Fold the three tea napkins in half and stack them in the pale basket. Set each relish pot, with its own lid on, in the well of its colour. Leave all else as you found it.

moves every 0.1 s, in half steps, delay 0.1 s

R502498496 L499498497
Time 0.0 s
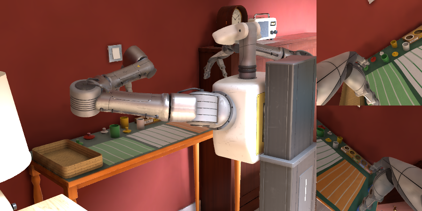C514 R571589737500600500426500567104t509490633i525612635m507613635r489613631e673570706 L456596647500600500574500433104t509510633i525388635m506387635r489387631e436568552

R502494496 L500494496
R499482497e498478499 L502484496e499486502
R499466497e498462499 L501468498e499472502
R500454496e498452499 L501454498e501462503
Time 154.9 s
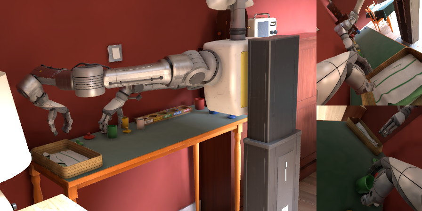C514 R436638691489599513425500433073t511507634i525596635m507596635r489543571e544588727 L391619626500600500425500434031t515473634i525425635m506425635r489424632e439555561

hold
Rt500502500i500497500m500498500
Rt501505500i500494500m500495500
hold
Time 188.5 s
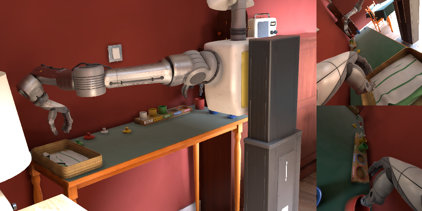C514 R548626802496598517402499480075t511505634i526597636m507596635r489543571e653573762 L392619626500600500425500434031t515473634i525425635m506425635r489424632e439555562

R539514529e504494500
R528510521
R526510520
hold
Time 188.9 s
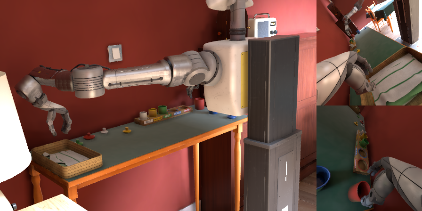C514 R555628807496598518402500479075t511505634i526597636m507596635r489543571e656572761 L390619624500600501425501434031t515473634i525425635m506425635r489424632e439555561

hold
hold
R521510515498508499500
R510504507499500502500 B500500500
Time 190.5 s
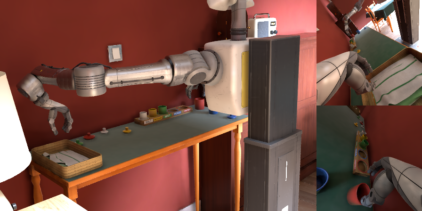C514 R553628806494598517403498478075t511505634i526597636m507596635r489543571e655572761 L392618626500600500425500434031t515473634i525425635m506425635r489424632e439555562

R501498498 B500500500
R496500494501506498500
R489500490501512498500
R490498488501518498500
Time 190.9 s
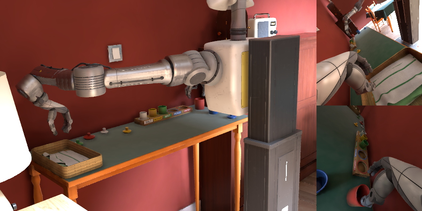C514 R552628806495598518402499479075t511505634i526597636m507596635r489543571e655572761 L392618625500600500425500434031t515473634i525425635m506425635r489424632e439555561

R493498492501524498500
R497498496501528498500
R502498501500530500500
R505498503497532501500
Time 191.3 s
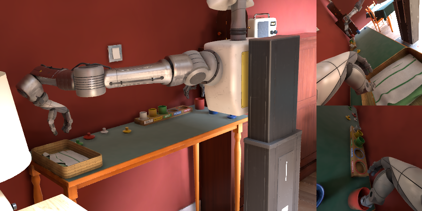C514 R550627804500598519400500496075t511505634i526597636m507596635r489543571e655573761 L391619625500600500425500434031t515473634i525425635m506425635r489424632e439555561

R507500504497534501500
R508500506500534500500
R508500506500534500500
R510500507500534500500
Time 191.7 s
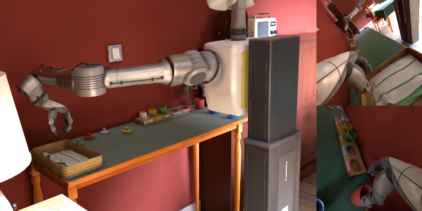C514 R552627805504598517402500521075t511505634i526597636m507596635r489543571e656575760 L392618625500600500425500434031t515473634i525425635m506425635r489424632e439555561

R513500509500532500500
R514500512502532501500
R514502512502532501500
R514504512500528500500
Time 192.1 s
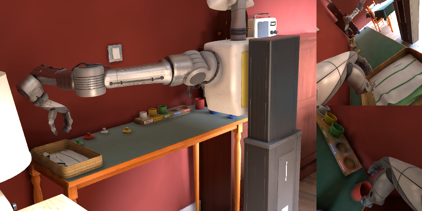C514 R554628807508599515410500544075t511505634i526597636m507596635r489543571e656579759 L392618625500600500425500434031t515473634i525425635m506425635r489424632e439555561

R514502512500524500500
R512500508500518500500
R509500505501512498500
R505500503501506498500
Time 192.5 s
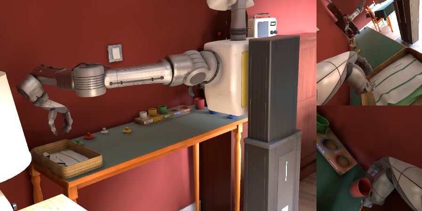C514 R556628810510599514420500560075t511505634i526597636m507596635r489543571e656582759 L391619625500600500425500434031t515473634i525425635m506425635r489424632e439555561

hold
R503498499
hold
R503500499
R503510499
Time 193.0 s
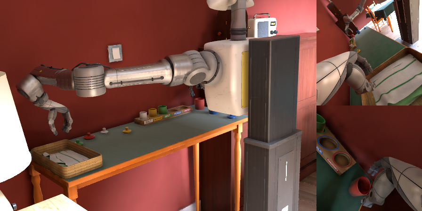C514 R557628810511598514421500562075t511505634i526597636m507596635r489543571e655582759 L392619625500600500425500434031t515473634i525425635m506425635r489424632e439555561

R503520499
R503526499
R503526499
R503526499501500503500
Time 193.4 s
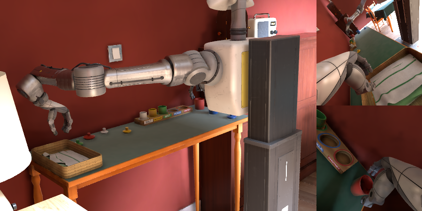C514 R557633810511598513421501562075t511505634i526597636m507596635r489543571e655584758 L391619625500600500425500434031t515473634i525425635m506425635r489424632e439555561

R503522499
R503512499
R503504499
hold
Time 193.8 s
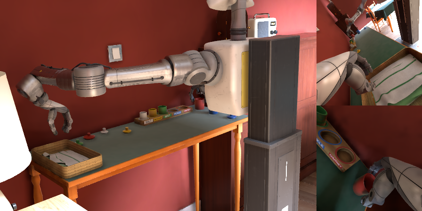C514 R557637810510599514421499562075t511505634i526597636m507596635r489543571e655587757 L392618625500600500425500434031t515473634i525425635m506425635r489424632e439555561

Rt500503500i500499500m500498500
Rt501506500i500496500m500495500
hold
Rt501506500i500496500m500495500
Rt501505501i500496500m500495500
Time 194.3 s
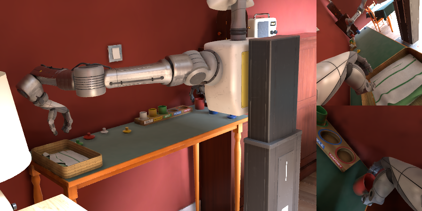C514 R557637810510599514421499562066t512510634i526593636m507592635r489543571e655587757 L392619625500600500425500434031t515473634i525425635m506425635r489424632e439555561

Rt501505501i500496500m500495500
Rt501504500i500495500m500495500
Ri500495500m500495500
Rt500498500i500495500m500499500
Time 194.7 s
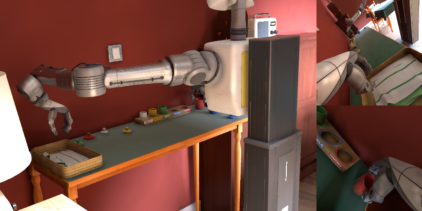C514 R557637810510599514421499562056t513515634i526588636m507587636r489543571e655587757 L392619625500600500425500434031t515473634i525425635m506425635r489424632e439555561

Ri500495500
Rt500501500i500499500m500499500
Rt501509499i500498499m500496499r500500499
Rt501517498i499495499m500493498r500500497
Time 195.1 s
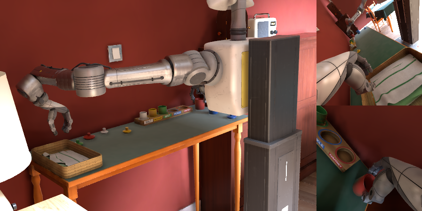C514 R557637810510599514421499562056t512513634i526585636m507585636r489543571e655587757 L391619625500600500425500434031t515473634i525425635m506425635r489424632e439555561

Rt501519497i499492499m500491498
Rt501518497r500500497 L503498499
Rt501518497i499491499m500490498r500500497
Rt501518498i499490499r500500497
Rt501517498r500500497
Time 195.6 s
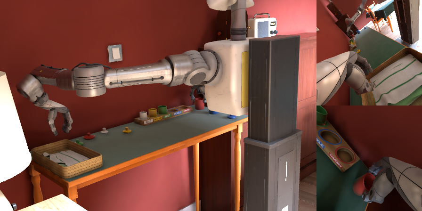C514 R557637810510599514421499562052t513516634i526585635m507585635r489543567e655587757 L392619625500600500425500434031t515473634i525425635m506425635r489424632e439555561

Rt501518498r500501497
Rt501518497i499491499r500501497
R501488498t501519497
R501478498t501519497r500501498
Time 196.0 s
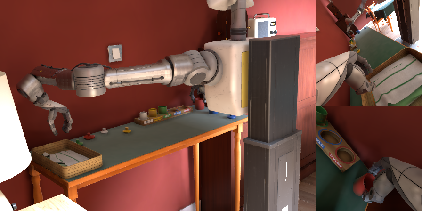C514 R557637810510599514421499562052t513515634i526584635m507584635r489544563e655587757 L392619625500600500425500434031t515473634i525425635m506425635r489424632e439555561

R498468499t501519497
R495464497t501518497r500501499
R488466492500496500500t501518497r500502499
R480472486500488500500t501518497
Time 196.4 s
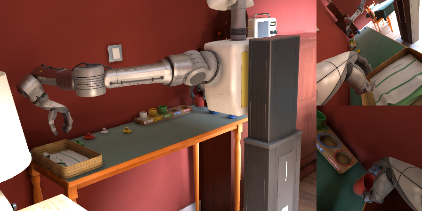C514 R556631810510599514421499562052t513516634i526584635m507584635r489545561e655584758 L392619625500600500425500434031t515473634i525425635m506425635r489424632e439555561

R470478480500478500500t501519497
R463480477500472500500t501519497
R460484473500468500500t501518497
R460488473500468500500t501518497
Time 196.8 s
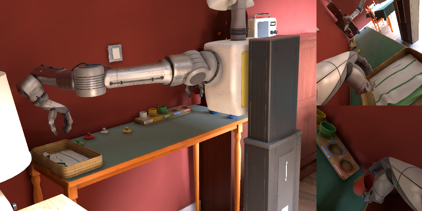C514 R550627806508598515413500550052t513516634i526584635m507584635r489547560e652582760 L392619625500600500425500434031t515473634i525425635m506425635r489424632e439555561

R463494475499470502500t501518497
R466496478499472502500t501518497
R468498479499472502500t501518497
R470500480500472500500t501518497
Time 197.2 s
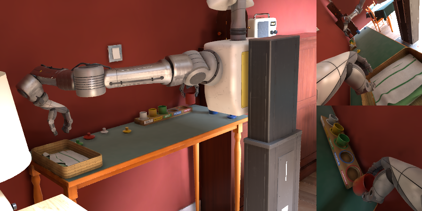C514 R541625801505598517404500529052t513516634i526584635m507584635r489547560e648581762 L392619625500600500425500434031t515473634i525425635m506425635r489424632e439555561

R470504480500474500500t501518497
R471504483500474500500t501518497
R474504485499476502500t501518497
R479504487499480502500t501518498
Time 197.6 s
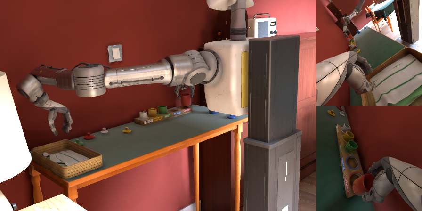C514 R534627797502598518400500509052t513516634i526584635m507584635r489547560e643580764 L392619625500600500425500434031t515473634i525425635m506425635r489424632e439555561

R488506489500486500500t501518498e481496506
R490504493500490500500t501518497
Rt501519497
Rt501519497
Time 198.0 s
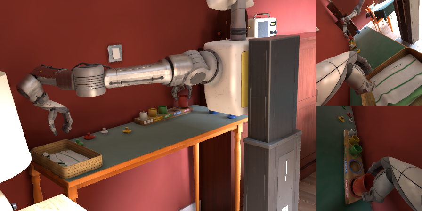C514 R530628795499598518400500497052t513515634i526584635m507584635r489547560e640580765 L392619625500600500425500434031t515473634i525425635m506425635r489424632e439555561

Rt501518497
Rt501518497
Rt501518497
R501502498t501519497
R501508498t501519497
R503510499t501518497
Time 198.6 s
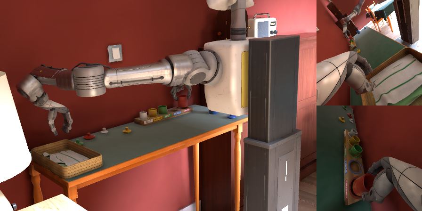C514 R530628795499598517400500497052t513516634i526584635m507584635r489547560e640580765 L392619625500600500425500434031t515473634i525425635m506425635r489424632e439555561

R503510499t501518497
R503508499t501519497
R503508499t501519497
R503508499t501518497
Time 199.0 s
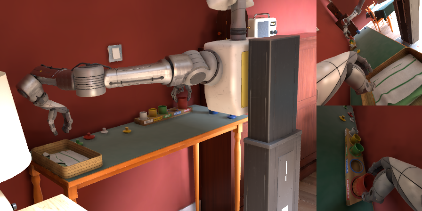C514 R530631795499599517400500497052t513516634i526584635m507584635r489547560e640581764 L392619625500600500425500434031t515473634i525425635m506425635r489424632e439555561

R501508498t501518497
R503508499t501518497
R503510499t501519497
R503510499t501519497
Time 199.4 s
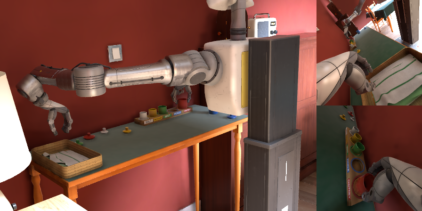C514 R530633795499599517400500497052t513516634i526584635m507584635r489547560e640583764 L391619625500600500425500434031t515473634i525425635m506425635r489424632e439555561

R503508499t501518497
R503504499t501518497
R503498499t501518497
Rt501519497
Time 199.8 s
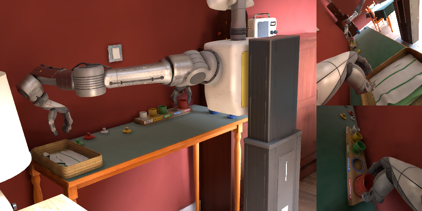C514 R530634795499598517400499497052t513516634i526584635m507584635r489547560e640583764 L392619625500600500425500434031t515473634i525425635m506425635r489424632e439555561

Rt501519498
Rt501519497
Rt501519497
Rt501519497
Rt501514499i499494500m500493499
Rt500505500i500498500m500498500
Rt500499500i500501500m500501500
hold
Ri500501500m500501500
Rt500499500i500501500m500501500
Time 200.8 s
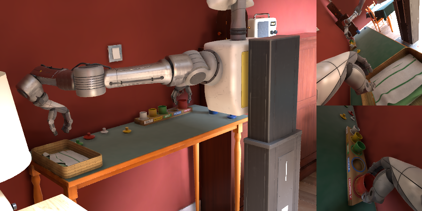C514 R530634795499598517400500497056t513513634i526586636m507586635r489547560e640583764 L391619625500600500425500434031t515473634i525425635m506425635r489424632e439555561

Rt500497500i500503500m500503500
Rt499494500i500506500m500506500r500499503
Rt499494500i500508500m500508500r500497506
Rt499496500r500497507
Rt500499500r500498507
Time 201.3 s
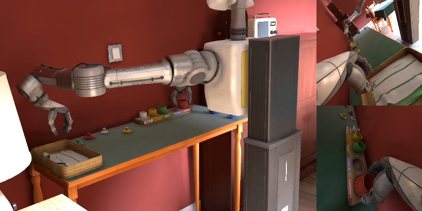C514 R530634795499598517400500497067t512508634i526592636m507592635r489545563e640583764 L392619625500600500425500434031t515473634i525425635m506425635r489424632e439555561

hold
Rr500500503
hold
Rr500500501
hold
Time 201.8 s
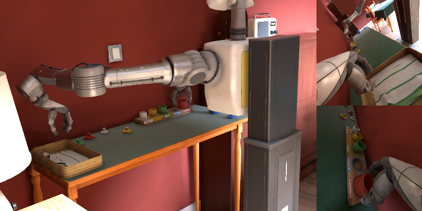C514 R530634795499598517400500497071t512507634i526595636m507595635r489543571e640583764 L392619625500600500425500434031t515473634i525425635m506425635r489424632e439555561

hold
R503484499
R505470498
R515456492
R530454486
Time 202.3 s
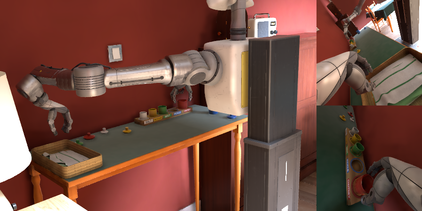C514 R530631795499598517400500497071t512507634i526595636m507595635r489543571e640582764 L391619625500600500425500434031t515473634i525425635m506425635r489424632e439555561

R549468478500502500500
R564486474498504499500
R573498474498508499500
R579502477500512500500
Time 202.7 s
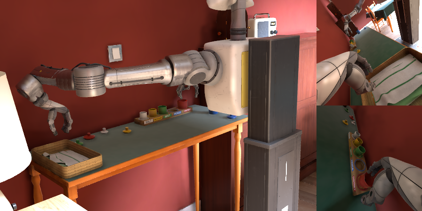C514 R541625790500598517400500499071t512507634i526595636m507595635r489543571e650576763 L392619625500600500425500434031t515473634i525425635m506425635r489424632e439555561

R582506479500514500500
R583506477498514499500
R581508476498510499500
R579508477498506499500
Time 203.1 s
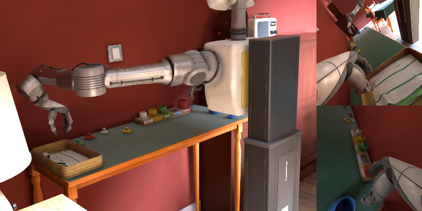C514 R558626786501598517400500509071t512507634i526595636m507595635r489543571e666571756 L392619625500600500425500434031t515473634i525425635m506425635r489424632e439555561

R569512479
R554512482
R540512487
R530508490
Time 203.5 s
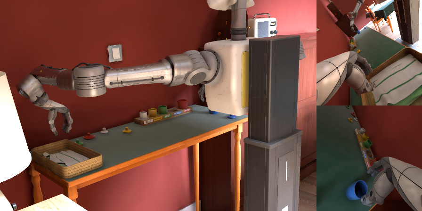C514 R571628782502599517401500511071t512507634i526595636m507595635r489543571e678562749 L392618625500600500425500434031t515473634i525425635m506425635r489424632e439555562

R517504493
hold
hold
hold
R503510499
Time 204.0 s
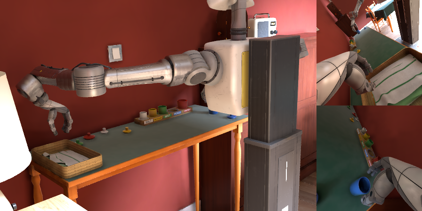C514 R574629781502599517401500511071t512507634i526595636m507595635r489543571e681559747 L392619625500600500425500434031t515473634i525425635m506425635r489424632e439555562

R503520499502500501500
R502524501
R500522500
R501522498
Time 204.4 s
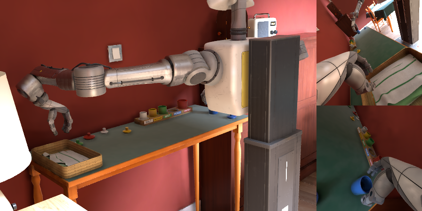C514 R574633781502598517401500511071t512507634i526595636m507595635r489543571e681562747 L392619625500600500425500434031t515473634i525425635m506425635r489424632e439555562

R503522499
R503514499
hold
hold
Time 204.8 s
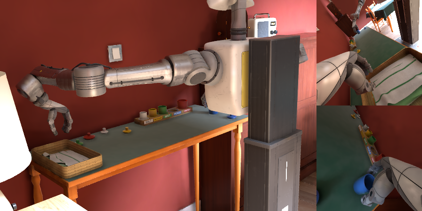C514 R574637781502598517401500511071t512507634i526595636m507595635r489543571e680566747 L392619626500600500425500434031t515473634i525425635m506425635r489424632e439555562

Rt500502500i499499500m500498500
Rt501505500i499495500m500495500
hold
Rt501505500i500495500m500495500
Rt501504500i500495500m500495500
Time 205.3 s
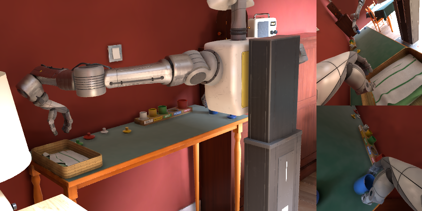C514 R574637781502598517401500511062t512512634i525590636m507590635r489543571e680566747 L392619625500600500425500434031t515473634i525425635m506425635r489424632e439555562

Rt501504500i500495500m500495500
Rt501504500i500495500m500495500
Rt501504500i500495500m500495500
Rt501504500i500495500m500495500
Rt500499500i500499500m500499500
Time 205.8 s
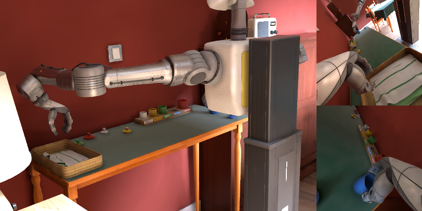C514 R574637781502598517401500511051t513516634i525583636m507583636r489543571e680566747 L392619625500600500425500434031t515473634i525425635m506425635r489424632e439555562

Rt500507500i500498500m500497499r500500499
Rt501514498i500495499m499495498r500500497
Rt501519497i499492499m499492498
Rt501517497r500500497
Rt501518497i499490498m500490497r500500497
Rt501517497r500500497
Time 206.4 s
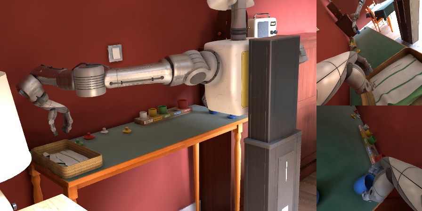C514 R574637781502598517401500511048t513518634i525582636m506583635r489543568e680566747 L392619626500600500425500434031t515473634i525425635m506425635r489424632e439555562

Rt501517497r500500497
R501496498t501518497m500490498r500501497
R499484497t501518497i499491499r500501497
R496472498t501518497r500501497
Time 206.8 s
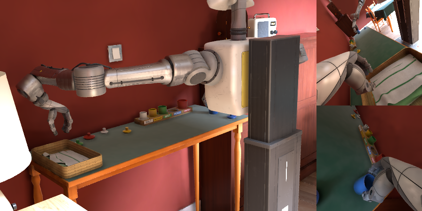C514 R574637781502598517401500511048t513518634i526581635m507582635r489544564e680566747 L392619626500600500425500434031t515473634i525425635m506425635r489424632e439555562

R489466495t501518497m500491498r500501498
R479468492t501518497
R464472486t501518497r499502499
R451478482t501518497
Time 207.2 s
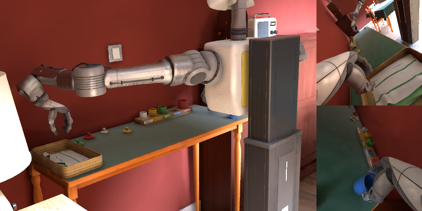C514 R571631780502598517401500511048t513518634i526582635m507582635r489545561e679564748 L392618625500600500425500434031t515473634i525425635m506425635r489424632e439555562

R438482480t501518497
R430484478t501518497
R427488476t501518497
R426488478502500501500t501518497
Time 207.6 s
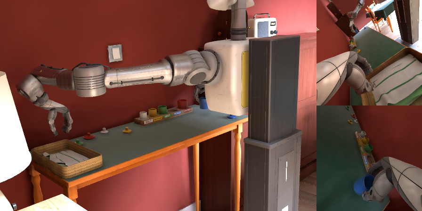C514 R559628776502599517401500511048t513518634i526582635m507582635r488547560e670572753 L392619626500600500425500434031t515473634i525425635m506425635r489424632e439555562

R428492484t501518497
R429494489t501518497
R430496492t501518497
R430496496t501518497
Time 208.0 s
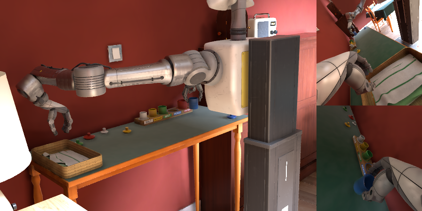C514 R542626772502598518401500511048t513518634i526582635m507582635r488547560e655582759 L392619625500600500425500434031t515473634i525425635m506425635r489424632e439555561

R431496503t501518497
R435496510t500518497
R439498519t500518497
R446502527t500518497
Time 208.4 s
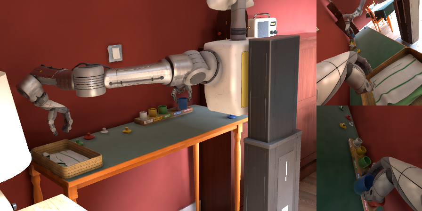C514 R527626773502598518401500511048t513518634i526582635m507582635r488547560e639587762 L391619625500600500425500434031t515473634i525425635m506425635r489424632e439555561

R456506529t500518497
R466508528t500518497
R476508521t500518497
R485506517t500518497
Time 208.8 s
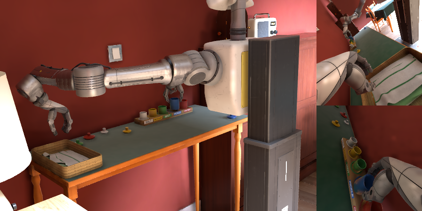C514 R517627779502598517401500511048t513518634i526582635m507582635r488547560e628589764 L391619625500600500425500434031t515473634i525425635m506425635r489424632e439555561

R493502510t500518497
Rt500518497
Rt500518497
Rt500518497
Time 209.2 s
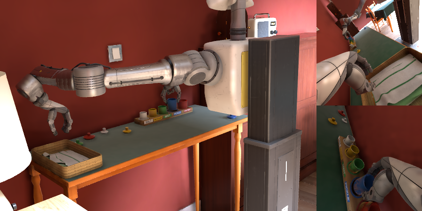C514 R514629781502598518401500511048t513518634i526582635m507582635r488547560e626590764 L391619625500600500425500434031t515473634i525425635m506425635r489424632e439555561

Rt500518497
R502502501t500518497
R502506501t500518497
R503510499t500518497
R504510500t500518497
